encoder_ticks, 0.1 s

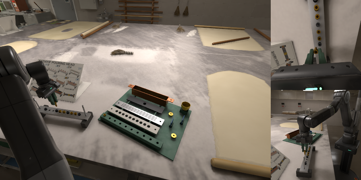R joints 11 51 58 0 71 -40, 665 -180 122, 0 0 -100, -49 87 0, 15. Torso joints 482. Base. Camera -109 -65 677, 53 -59 -61, -74 -67 0
2169,2628,2708,2047,2857,1593,15,482,0,0,2048

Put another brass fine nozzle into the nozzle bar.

2143,2641,2707,2047,2846,1606,0,482,0,0,2048
